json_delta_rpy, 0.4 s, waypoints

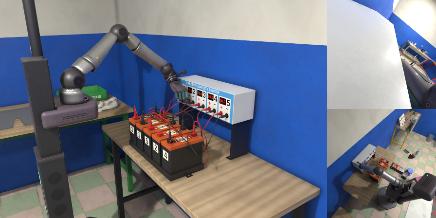R 641 -103 1046, 8 -17 -98, -8 -98 16, 0, tips 17 35 106, 19 54 108, 6 45 63, -10 43 56, -22 42 51. Base. Camera -217 -1295 1502, 49 81 -32, 85 -52 -2

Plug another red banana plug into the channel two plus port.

{"arm": {"position": {"x": 16.3, "y": 1.4, "z": 0.6}, "rotation": {"roll": 0.4, "pitch": 0.1, "yaw": -2.8}, "thumb": {"thumb_x": 3.6, "thumb_y": 21.6, "thumb_z": -13.5}, "index": {"index_x": 5.9, "index_y": -23.9, "index_z": -20.9}, "middle": {"middle_x": 0.0, "middle_y": -0.8, "middle_z": 0.5}, "ring": {"ring_x": -0.2, "ring_y": 0.3, "ring_z": -0.2}, "little": {"little_x": 0.4, "little_y": 0.0, "little_z": 0.0}}, "base": {"forward": 0.0, "left": -0.2, "turn_left": 0.0}}
